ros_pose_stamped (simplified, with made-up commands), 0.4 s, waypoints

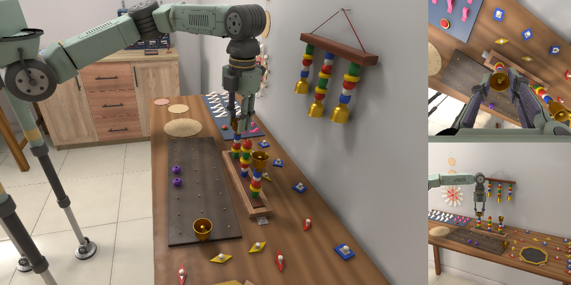R 756 -160 143, 0 0 -100, 52 -85 0, 33. Base. Camera 564 -737 468, 18 82 -54, 98 -21 1
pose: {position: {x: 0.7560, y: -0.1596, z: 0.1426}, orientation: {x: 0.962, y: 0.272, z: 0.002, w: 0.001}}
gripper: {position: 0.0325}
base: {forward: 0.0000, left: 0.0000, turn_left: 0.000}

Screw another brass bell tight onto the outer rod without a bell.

pose: {position: {x: 0.7558, y: -0.1583, z: 0.1426}, orientation: {x: 0.977, y: -0.214, z: 0.002, w: -0.002}}
gripper: {position: 0.0228}
base: {forward: -0.0001, left: -0.0001, turn_left: 0.000}
